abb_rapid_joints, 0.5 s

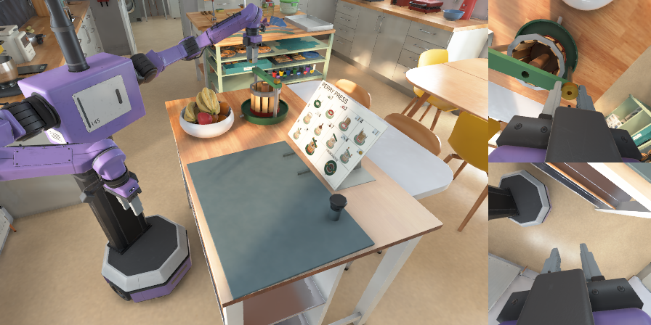R joints 119 59 57 119 -53 -87 -10, 441 -213 1033, 0 8 -100, 100 0 0, 38. L joints 141 91 68 60 -40 -154 -78, 334 729 1180, 0 -1 -100, -94 34 -1, 30. Torso joints 829. Base. Camera 1029 -525 1674, -40 66 -64, 86 51 -1
T_ROB_R: MoveAbsJ [118.9,58.7,57.3,119.0,-52.8,-86.5,-10.4], vmax, fine, tool0;
T_ROB_R: g_MoveTo 38.0;
T_ROB_L: MoveAbsJ [140.9,90.7,68.3,60.4,-40.4,-153.7,-78.2], vmax, fine, tool0;
T_ROB_L: g_MoveTo 30.3;
Set_torso [829.0];
Set_base [0.0,0.0,0.0];

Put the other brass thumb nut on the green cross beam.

T_ROB_L: MoveAbsJ [140.6,90.5,67.6,58.2,-44.7,-149.4,-83.8], vmax, fine, tool0;
T_ROB_L: g_MoveTo 20.3;
